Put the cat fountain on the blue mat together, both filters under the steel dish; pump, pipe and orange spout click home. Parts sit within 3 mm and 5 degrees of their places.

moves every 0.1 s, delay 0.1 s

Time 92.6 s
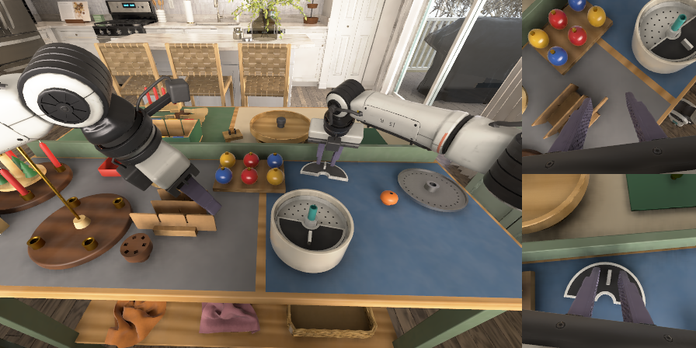C540 R550603390511591539596500474031e581537299 L471577324527592530575500433056e385538281 E500540

R500504500
hold
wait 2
R500500500500500500468
hold
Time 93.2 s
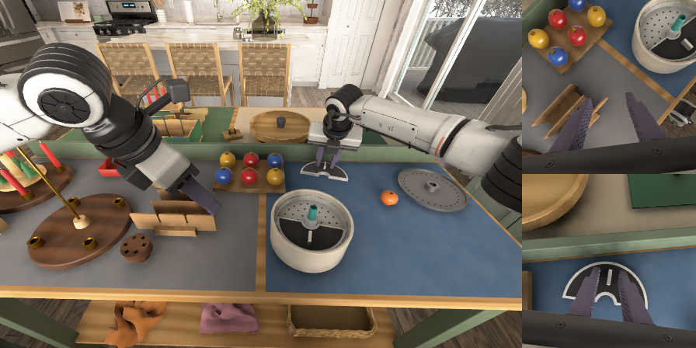C540 R550604390511591540596500474031e581538299 L471577325527592530575500433056e385538281 E500540

hold
hold
hold
hold
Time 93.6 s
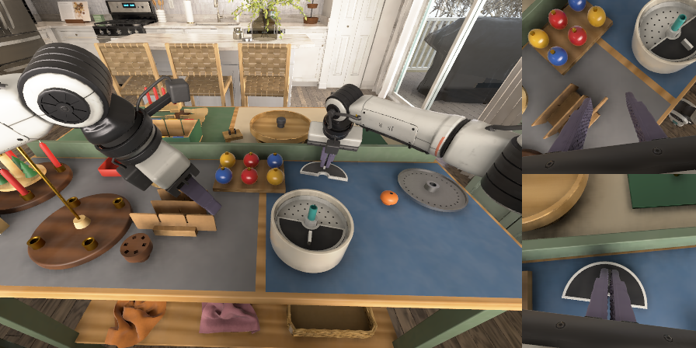C540 R550604390511591540597500474005e581538299 L471577325527592530575500433056e385538281 E500540

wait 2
R500492499
R499484497
R495473488
R491465478
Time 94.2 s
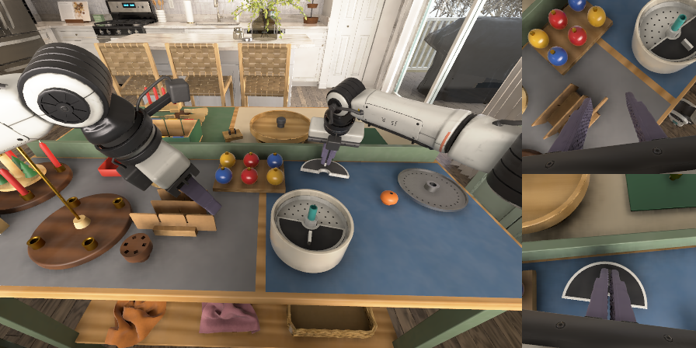C540 R550599389511591540596500474004e582537298 L471577324527592530575500433056e385538281 E500540

R488461471
R486462466499499500500e515477492
R485466462
R484469460499499500500
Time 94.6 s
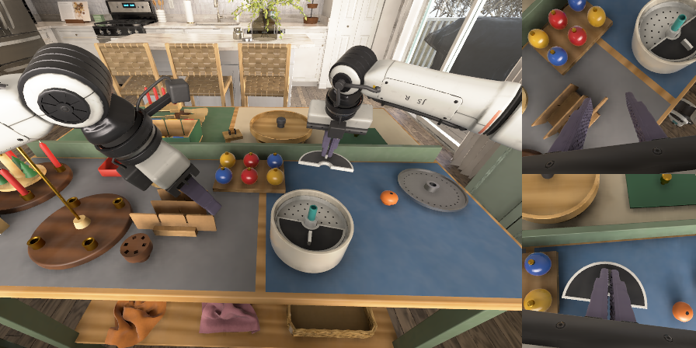C540 R544583375511591540597500475004e589528295 L471577325527592530575500433056e385538281 E500540

R482474457
R481480454
R481487452499499500500
R481493452
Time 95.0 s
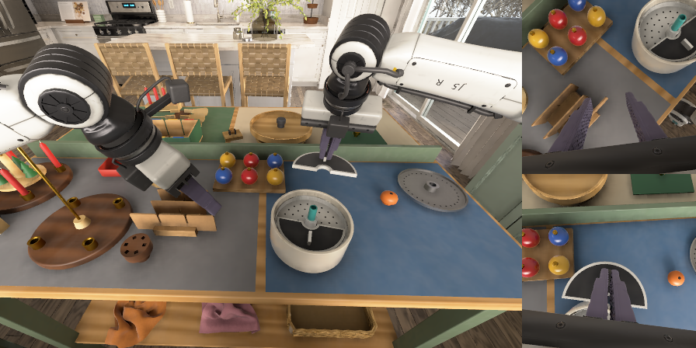C540 R536572356510591541597500476004e594522292 L471577325527592530575500433056e385538281 E500540

R482500456
R485504463
R489505474
R493505484e496497501
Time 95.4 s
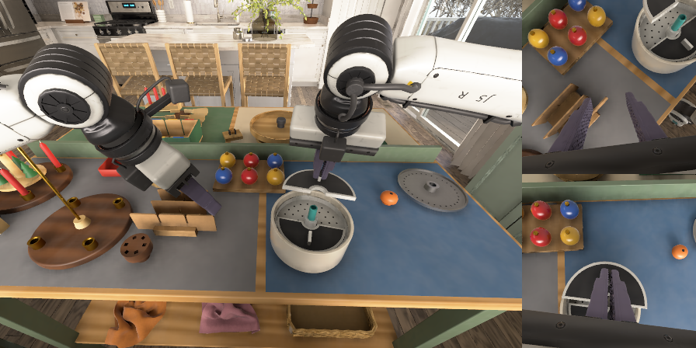C540 R529572338510591541597500476004e595520291 L471577325527592530575500433056e385538281 E500540

R497506492
R499506498499499500500
hold
R500501501
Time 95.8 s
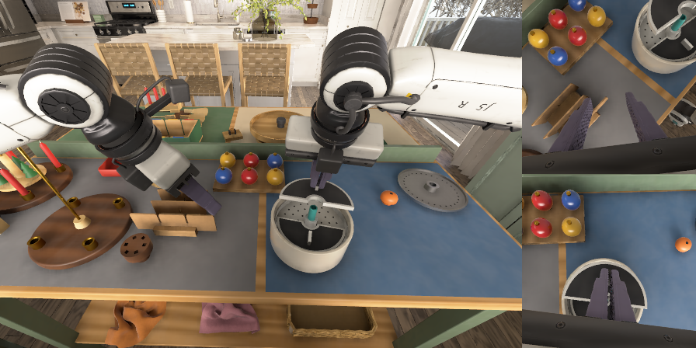C540 R528574335510591539597499477004e594520291 L471577324527592530575500433056e385538281 E500540

hold
hold
R499504500
R499508500
R499514501501500500500
